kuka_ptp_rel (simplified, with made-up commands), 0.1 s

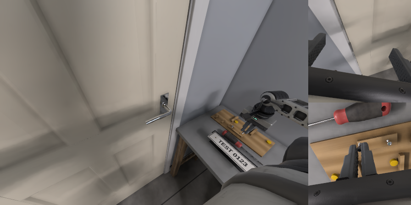R joints -49 62 42 88 -108 80 -115, 222 -607 875, 0 0 -100, 100 8 0, 8. L joints 97 134 -44 121 -51 79 -29, 222 445 1326, 83 -15 -54, -34 -90 -28, 110. Torso joints 484. Base. Head -26 41. Camera 116 -37 1365, 68 -33 -66, -44 -90 0

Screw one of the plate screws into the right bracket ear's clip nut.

R: PTP_REL {A1 -1.12, A2 -4.27, A3 4.25, A4 6.11, A5 -1.81, A6 4.16, A7 -2.90}
R: GRIP(0.1)
L: PTP_REL {A1 -0.16, A2 -0.12, A3 0.24, A4 -0.13, A5 0.03, A6 0.08, A7 0.09}
SET_torso({t1 -1.0})
